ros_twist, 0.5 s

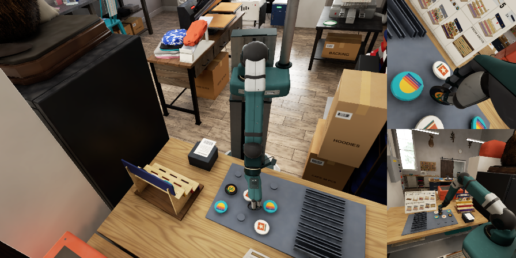R 692 65 941, 4 0 -100, 100 8 4, 2, tips 15 38 124, 24 55 125, 6 55 125. Base. Camera 1194 41 1845, -69 -26 -68, -23 96 -13

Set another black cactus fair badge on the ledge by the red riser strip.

twist: {linear: {x: -0.005, y: -0.075, z: 0.060}, angular: {x: -0.02, y: -0.05, z: -0.09}}
gripper: {position: 0.000}
thumb: {thumb_x: 0.000, thumb_y: -0.002, thumb_z: 0.000}
index: {index_x: 0.000, index_y: 0.000, index_z: 0.000}
middle: {middle_x: 0.000, middle_y: 0.000, middle_z: 0.000}
cmd_vel: {linear: {x: 0.000, y: 0.000}, angular: {z: 0.000}}
